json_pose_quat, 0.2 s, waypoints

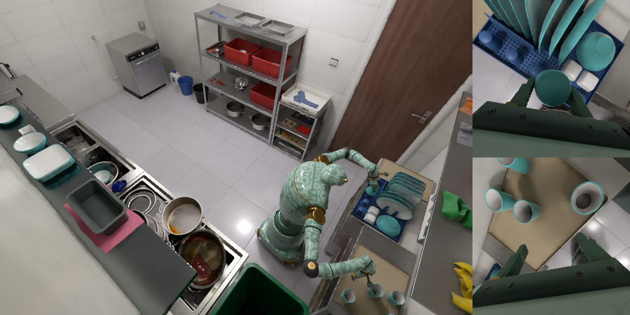R 422 -454 997, 29 0 -96, -84 -48 -25, 97. L 533 241 997, 42 -2 -91, -3 -100 1, 62. Base. Camera -202 -1011 2499, -19 62 -76, 95 30 1
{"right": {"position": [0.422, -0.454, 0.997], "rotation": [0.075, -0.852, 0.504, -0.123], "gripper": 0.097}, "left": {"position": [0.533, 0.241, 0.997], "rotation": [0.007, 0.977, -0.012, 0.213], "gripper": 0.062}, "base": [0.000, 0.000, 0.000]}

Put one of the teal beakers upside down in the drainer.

{"right": {"position": [0.410, -0.483, 0.988], "rotation": [0.022, -0.856, 0.497, -0.137]}, "left": {"position": [0.559, 0.292, 0.987], "rotation": [0.008, 0.976, -0.011, 0.217], "gripper": 0.052}}
